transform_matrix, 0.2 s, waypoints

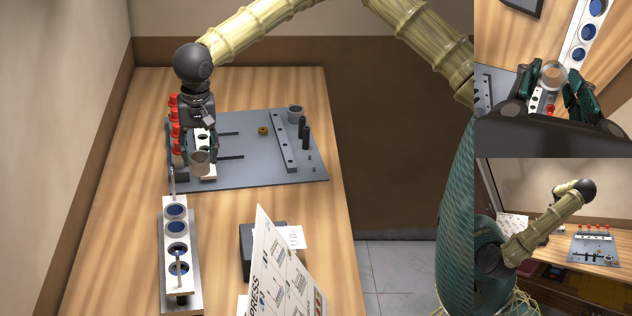R 744 20 213, 0 -1 -100, 88 48 -1, 49. Base. Camera 200 1129 1088, 31 -75 -59, -93 -37 -2
matrix: -0.479 0.878 -0.005 0.744 0.878 0.479 -0.005 0.020 -0.002 -0.007 -1.000 0.213; gripper: 0.049
base: 0.000 0.000 0.000

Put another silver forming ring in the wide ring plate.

matrix: -0.480 0.877 -0.001 0.740 0.877 0.480 -0.001 0.074 0.000 -0.002 -1.000 0.223; gripper: 0.040
